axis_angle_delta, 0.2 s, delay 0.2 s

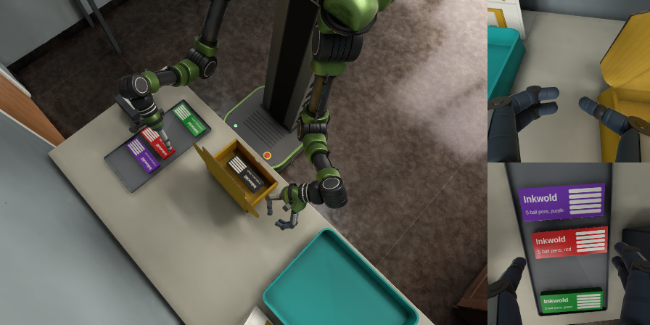R 596 -93 875, 11 -3 -99, -3 -100 3, 126, tips 0 -75 144, 12 75 145, -12 73 145. L 514 438 902, 72 -2 -69, -2 -100 1, 26, tips 0 22 130, 12 -21 130, -12 -22 130. Base. Camera 708 470 1943, -24 -22 -94, -72 70 2

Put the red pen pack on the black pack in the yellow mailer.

right position: 0.7 -0.4 -1.6; rotation: 0.32 0.90 -0.30 0.9; thumb: 0.0 -1.3 -0.7; index: 0.0 1.2 -0.6; middle: 0.0 1.4 -0.7
left position: 0.0 0.0 0.0; gripper: 2.7; thumb: 0.0 0.0 0.0; index: 0.0 0.0 0.0; middle: 0.0 0.0 0.1
base: 0.0 0.0 0.0
